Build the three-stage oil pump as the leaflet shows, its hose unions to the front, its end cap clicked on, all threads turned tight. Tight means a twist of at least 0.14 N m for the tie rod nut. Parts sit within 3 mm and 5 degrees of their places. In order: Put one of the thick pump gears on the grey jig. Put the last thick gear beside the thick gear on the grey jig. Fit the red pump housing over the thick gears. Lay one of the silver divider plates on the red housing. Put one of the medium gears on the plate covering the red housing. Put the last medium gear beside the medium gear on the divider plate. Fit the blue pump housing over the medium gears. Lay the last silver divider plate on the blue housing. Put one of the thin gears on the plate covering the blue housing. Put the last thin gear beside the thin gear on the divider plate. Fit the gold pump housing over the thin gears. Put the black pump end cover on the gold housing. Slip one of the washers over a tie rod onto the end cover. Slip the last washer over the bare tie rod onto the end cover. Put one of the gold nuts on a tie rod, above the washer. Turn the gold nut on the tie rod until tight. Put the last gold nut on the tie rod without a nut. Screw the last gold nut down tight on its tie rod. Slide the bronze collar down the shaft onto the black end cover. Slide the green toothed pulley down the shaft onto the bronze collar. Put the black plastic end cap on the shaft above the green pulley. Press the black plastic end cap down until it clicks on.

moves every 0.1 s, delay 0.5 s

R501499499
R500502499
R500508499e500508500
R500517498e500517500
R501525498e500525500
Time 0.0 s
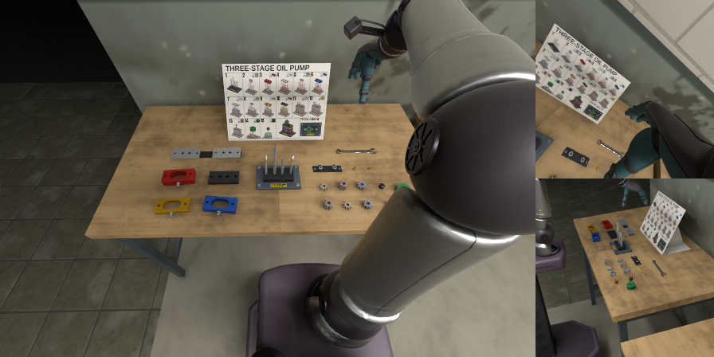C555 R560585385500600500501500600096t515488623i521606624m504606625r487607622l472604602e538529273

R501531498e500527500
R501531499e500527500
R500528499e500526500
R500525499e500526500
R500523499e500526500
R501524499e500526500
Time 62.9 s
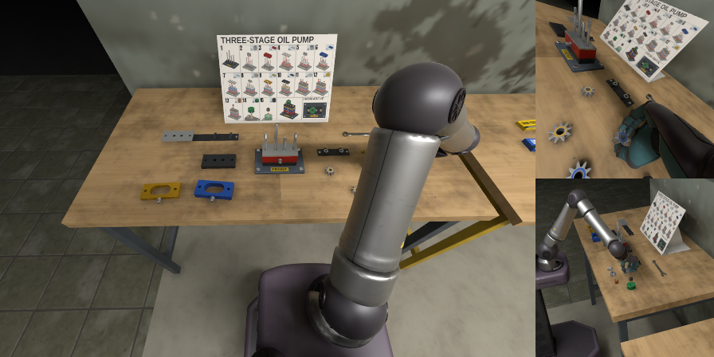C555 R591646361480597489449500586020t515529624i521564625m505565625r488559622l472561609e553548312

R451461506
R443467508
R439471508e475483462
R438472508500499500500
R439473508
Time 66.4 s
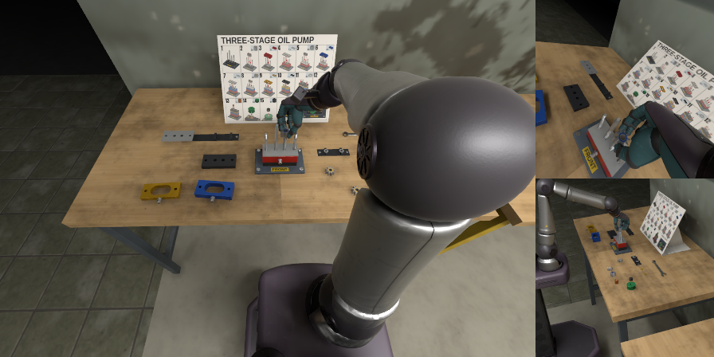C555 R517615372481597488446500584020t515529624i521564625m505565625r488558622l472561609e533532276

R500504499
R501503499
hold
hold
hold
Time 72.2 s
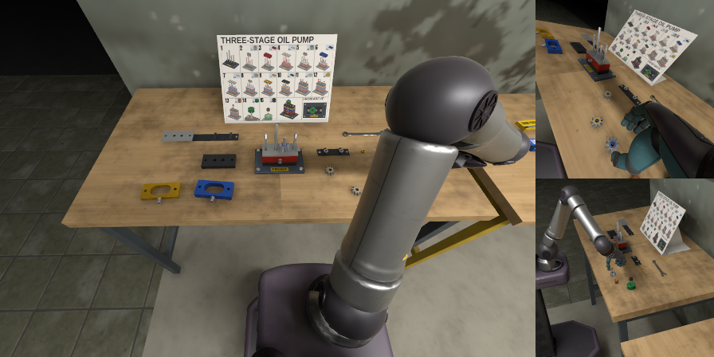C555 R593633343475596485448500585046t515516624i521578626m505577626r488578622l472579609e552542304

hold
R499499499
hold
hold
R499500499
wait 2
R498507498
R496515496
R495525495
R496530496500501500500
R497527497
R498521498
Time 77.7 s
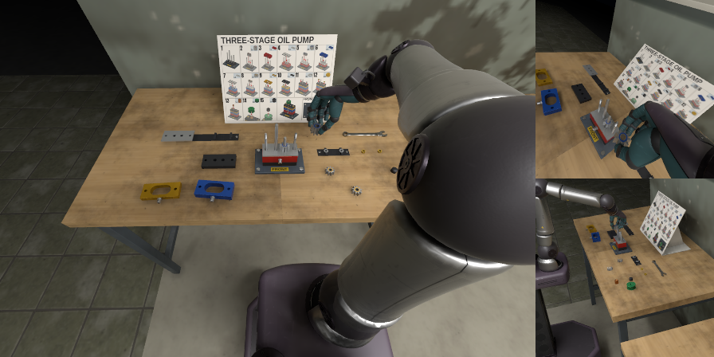C555 R531601365475595484447500585020t515529624i520564625m504565625r488558622l472560609e538531270

hold
hold
hold
hold
hold
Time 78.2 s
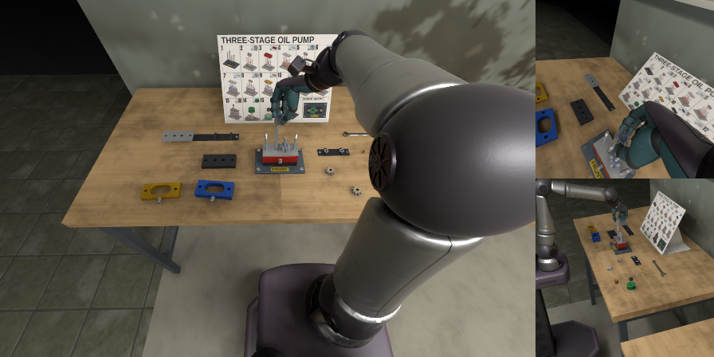C555 R511601372475596484447500585020t515529624i520564625m504565625r488558622l472560609e534532274

hold
hold
hold
R502499499
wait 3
R501499498
R502500498
R502501497501500499500
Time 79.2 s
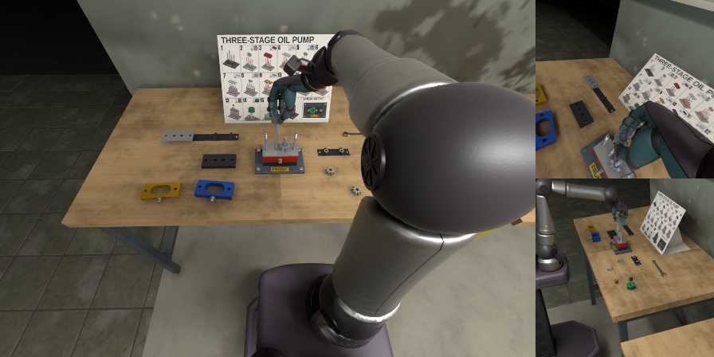C555 R510601373475595484447500585020t515529624i520564625m504565625r488558622l472560609e534532274

R502502497
R501503498
R501504499
R501505499
R501505499
R501505499
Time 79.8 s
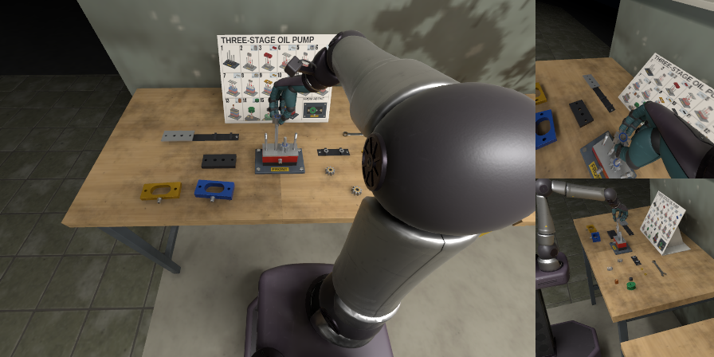C555 R511602372475596485447500585020t515529624i520564625m504565625r488558622l472560609e534531273

hold
hold
hold
hold
R501506498
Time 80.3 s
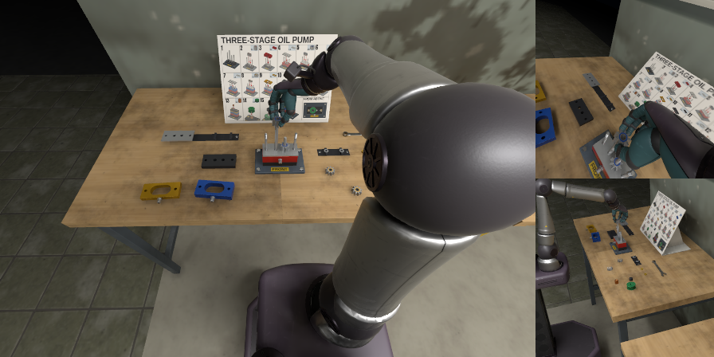C555 R510604372476596485447500585020t515529624i520564625m504565625r488558622l472560609e534532274

R501514498
R501526498
R502534499
R502536498
R502534499
R502526498
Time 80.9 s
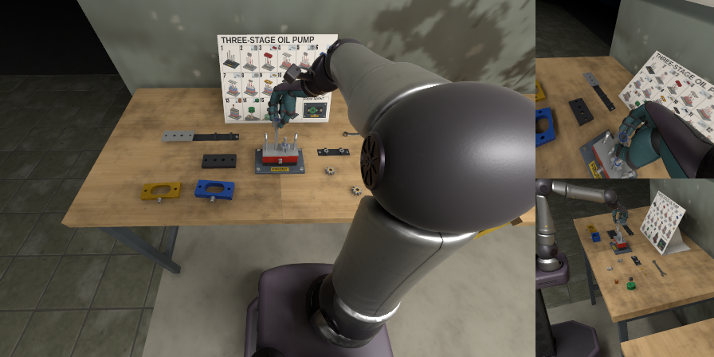C555 R510606372476596485447500585020t515529624i520564625m504565625r488558622l472560609e533532275

R502520498
R502511498
hold
hold
hold
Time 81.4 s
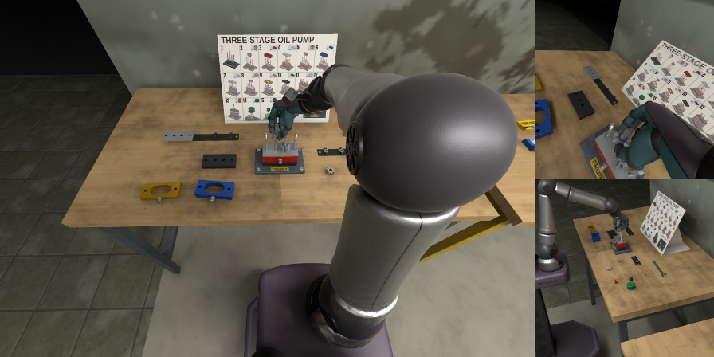C555 R510619372476596485447500585020t515529624i520564625m504565625r488558622l472560609e531533280

hold
R501500499
R501501499
R501503499
R501504499
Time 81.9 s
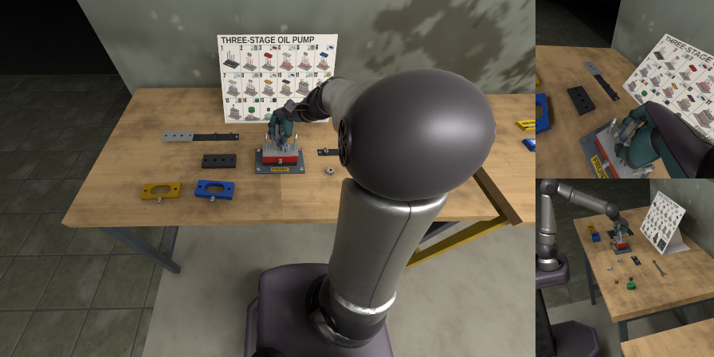C555 R511624372476596485447500585020t515529624i521565625m504565625r488558622l472560609e531533281

R501506499
R501506498
R502506498
R502506499
R502506499
R502506499
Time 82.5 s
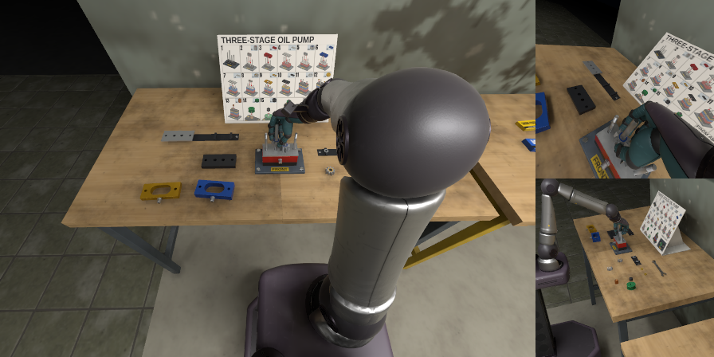C555 R510625372476596485447500585020t515529624i521564625m504565625r488558622l472560609e530534282

R502506499
R502506499
hold
R501502498
hold
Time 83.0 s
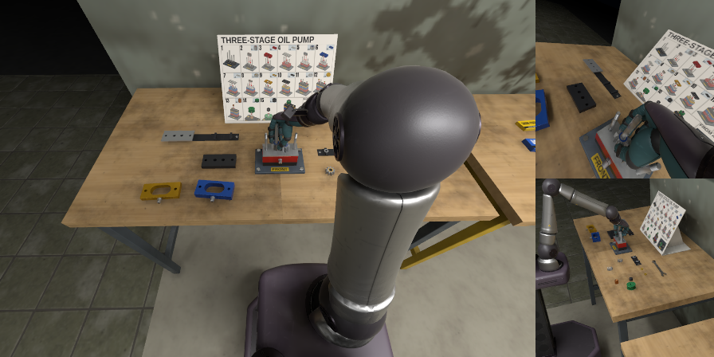C555 R510628372476596485447500585020t515529624i521564625m504565625r488558622l472560609e530534283

hold
hold
Rt500513496i500491497m500495498
Rt500505499i500497499m500498499
Rt500499500i500501500m500501500r500501500l500501500
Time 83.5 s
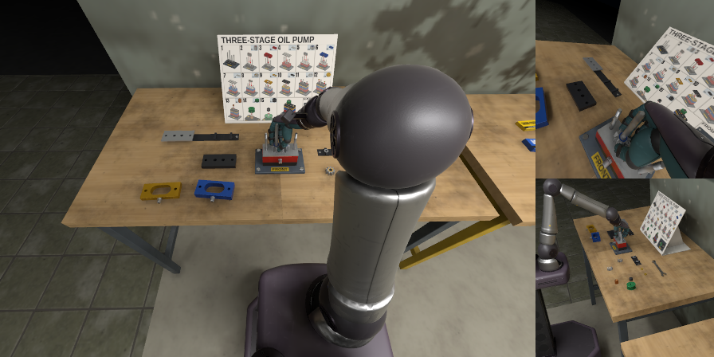C555 R510630372476596485447500585020t515529624i521564625m504565625r488558622l472560609e530534284

Rt501497500i500503500m500503500r500504500l500504500
Rt501495500i500504500m500504500r500506500l500506500
Rt500483500i500516500m500516500r500519500l501518501
Rt500477500i500523499m500522499r500526500l499527500
R501499500t500482500i500518499m501517499l500523499
Ri500508500m501508500r500513499
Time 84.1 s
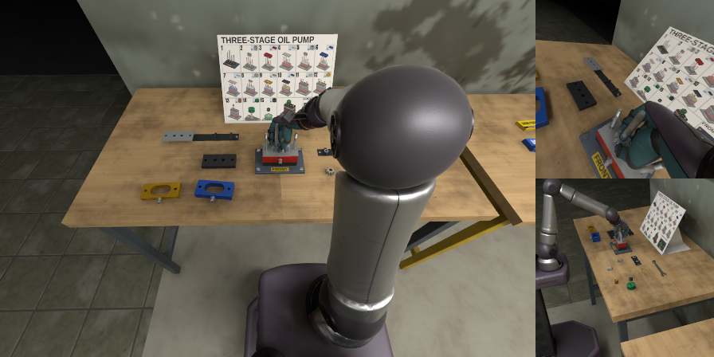C555 R510630372476596485447500585023t514528624i521566625m503567626r488559622l472561609e530534284

hold
hold
Rr500501500l500501500
hold
hold
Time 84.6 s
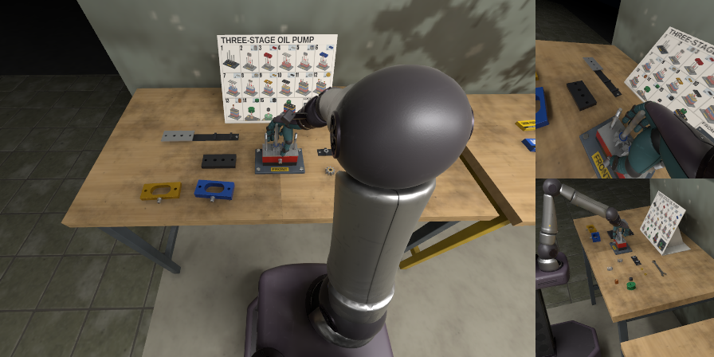C555 R510630372476596485447500585068t515506624i521589625m504589625r488586622l472590609e530534285

R501496499e497500499
R501485499
R501469499
R500451498
R500440497
R494438493500502499500
R485444487500505497500
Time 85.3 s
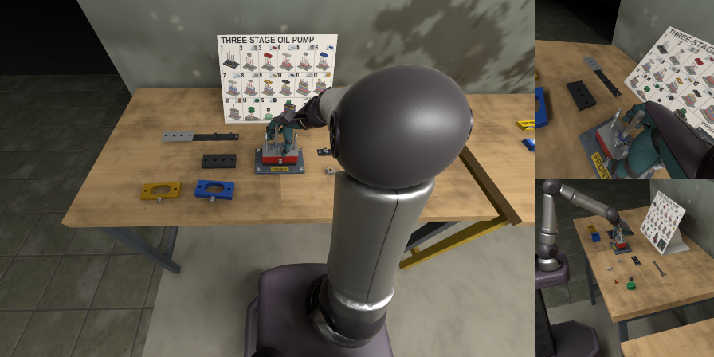C555 R511629372476596485447500585070t515504624i521589626m504589626r488590621l473591609e529534284

R469463475500511495500
R456482465501516493500
R449498460502519492500
R449505461503519491500
R452515464503519491500
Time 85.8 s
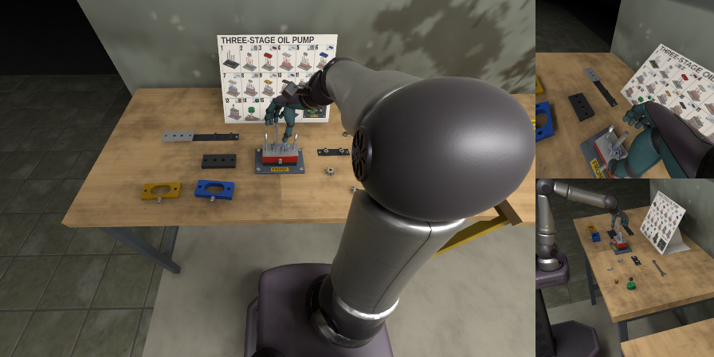C555 R509608371476596485448500585070t515504624i521589626m504589626r488590621l473591609e535531272

R455525465503520491500
R457536467503520491500
R460544469503521491500
R464551473503519492500
R468556477503518493500
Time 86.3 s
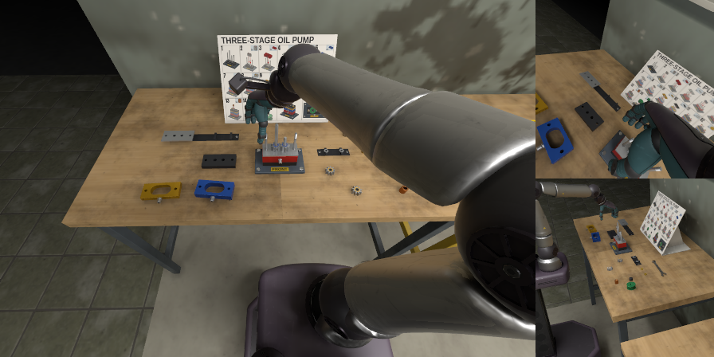C555 R491603357485598492470503595070t515504624i521589626m504589626r488590621l473591609e546530258

R477550483502513495500
R488538490
R497521496
R501509499
hold
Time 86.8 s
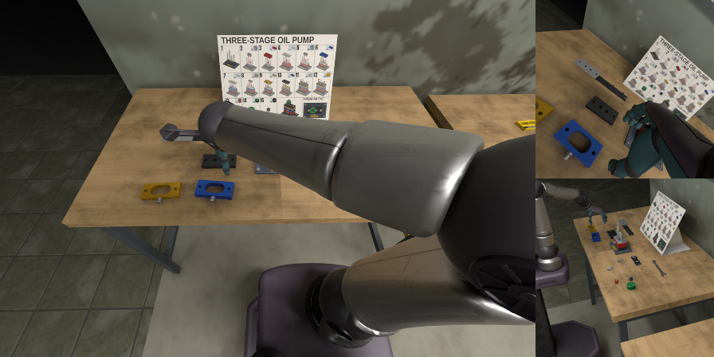C555 R473620344497600499498501600070t515504624i521589626m504589626r488590621l473591609e536530265

R501500500
hold
hold
hold
R498506500500501500500
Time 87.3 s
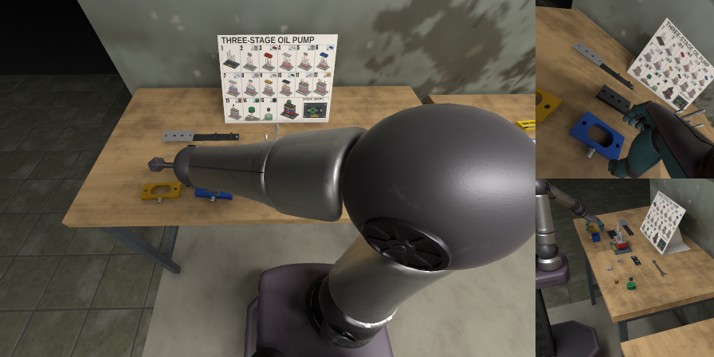C555 R469633341500600500507500600070t515504624i521589626m504589626r488590621l473591609e528532269

R495514501
R494525502e476506507
R495530502500501500500
R498528501
R500520500
R501510499
R501504499
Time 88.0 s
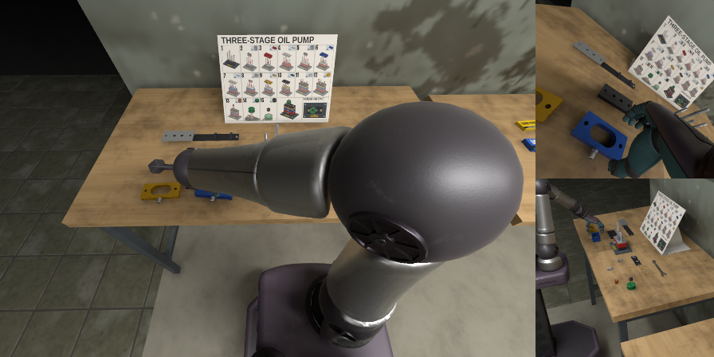C555 R467637341500600500508500600070t515504624i521589626m504589626r488590621l473591609e524533271

hold
hold
hold
hold
hold
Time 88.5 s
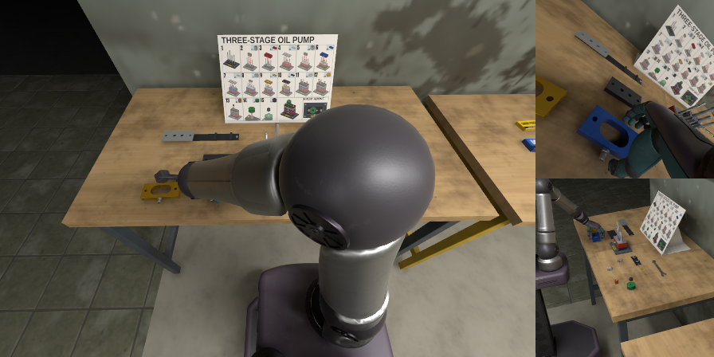C555 R466646342500600500509500600070t515504624i521589626m504589626r488590621l473591609e518534273

hold
R500499500
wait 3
Rt500508501i500495500m500494500r500494500l500495501
Rt500514501i500489500m500488500r500488500l500488501
Rt500513500i500489500m500488500r500488500
Rt500510500i500489500m500489500r500489500
Rt500505499i500499500m500499499r500499500
Rt501523495i500491498m500496498r500497500
Rt503540488i500483496m500493497r500495499
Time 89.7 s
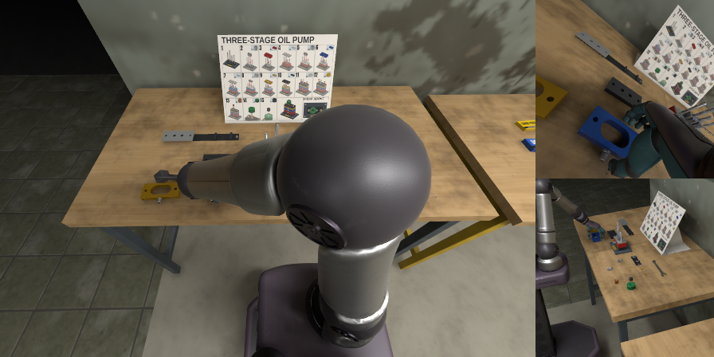C555 R466646342500600500509500600063t515508625i521586626m504586626r488587621l473587610e518534273

Rt503542486i500479496m500489497
Rt503544484i500474494m500484496l500498500
Ri500473494m500483496r501493499l500495500
hold
Rt501542485i499474494m501484496
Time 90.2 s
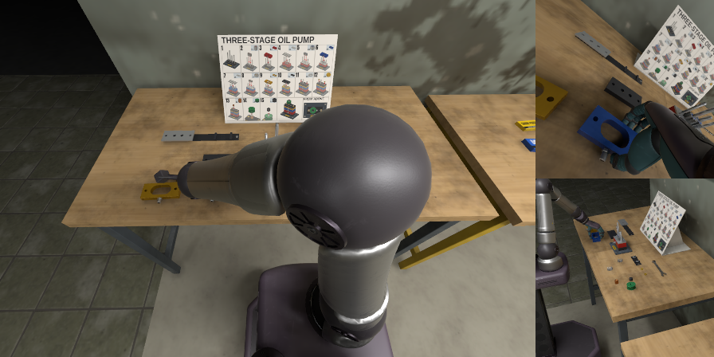C555 R466646342500600500509500600049t516515624i521579625m504579625r487579622l473579610e518534273

Rt501539487i499476495m501485497r501494499
Rt500536489i500478496m501486497
R501498500t499533490i500480496m500488497r500495499
R501493500t499531491i500481496
R501486500t499530492i500482497r500496499
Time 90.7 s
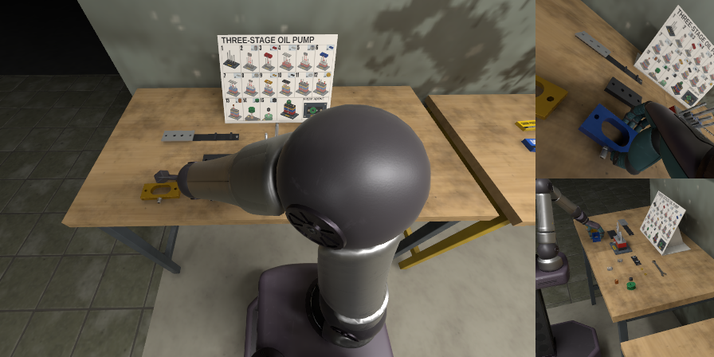C555 R466646342500600500509500600047t517517624i520579625m504579625r488579622l473574610e518534273

R502475500m501489498
R504464501t499531492
R510451504500499501500
R518442509500498501500
R526438514t500533491
R532439517500497501500
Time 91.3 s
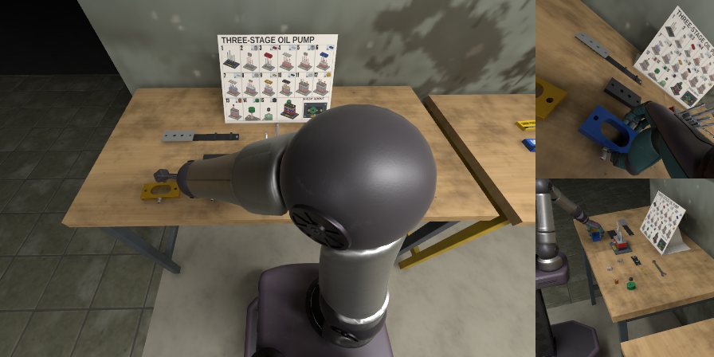C555 R466643342500600500509500600048t516516624i521579625m504579625r487578621l473574610e520534272

R534441519500497501500
R537443521500496501500t501534491i499481496m500488497
R543452525501497501500
R549464529501497501500
R556479532
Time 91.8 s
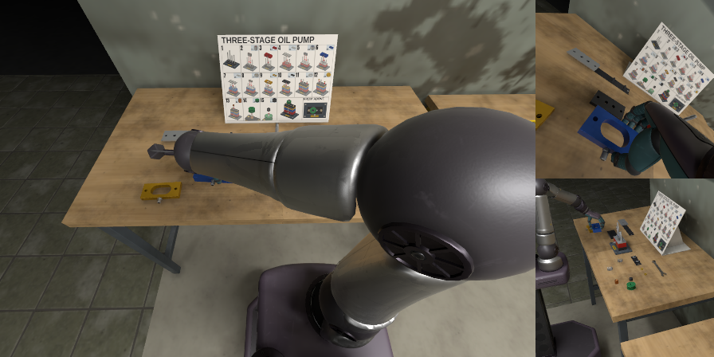C555 R473622346500600500507500600048t515516624i521578625m505579626r487579621l473574610e536530265

R559490534500498501500
R561498535500498500500
R559503534500497500500
R551514529
R540525523
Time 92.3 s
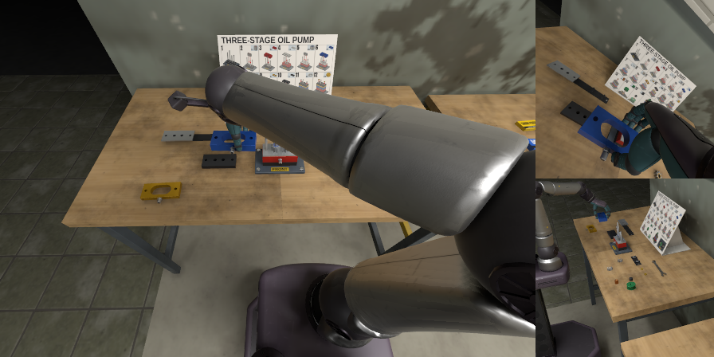C555 R490601356498600500502500600048t515516624i521578625m504579625r487579621l473574610e545530258

R525528513
R512521505501500501500
R504511500
hold
hold
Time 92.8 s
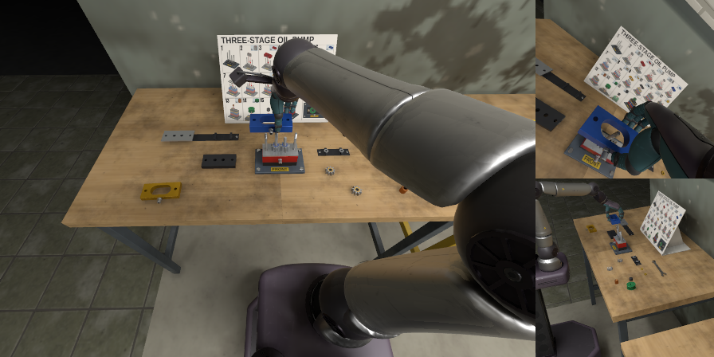C555 R514603370498600500499500600048t515516624i521578625m504579625r487579621l473574610e542530261

hold
hold
hold
hold
R500499499500499500500
